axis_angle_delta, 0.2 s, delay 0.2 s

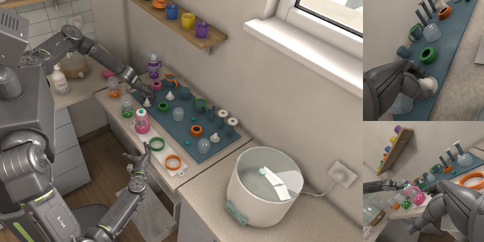R 392 9 91, -34 93 -14, 94 34 0, 81, tips 13 -10 103, 18 89 104, 3 90 105, -11 90 102, -24 88 86. L 520 363 25, -1 0 -100, -99 16 1, 27, tips 13 -18 105, 20 -57 106, 5 -58 106, -8 -34 55, -18 -33 50. Base. Camera 315 -732 1028, 24 65 -72, 95 -30 5

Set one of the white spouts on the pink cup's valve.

right position: 0.0 0.0 0.0; thumb: 0.0 0.0 0.0; index: 0.0 0.0 0.0; ring: 0.0 0.0 0.0
left position: -0.2 -0.4 2.2; rotation: 0.85 0.34 0.40 0.1; gripper: 1.2; thumb: 0.1 -1.3 -0.4; index: -0.1 0.6 -0.2; middle: 0.0 0.5 -0.3; ring: 0.0 0.0 -0.3; little: 0.0 0.0 -0.2
base: 0.0 0.0 0.0
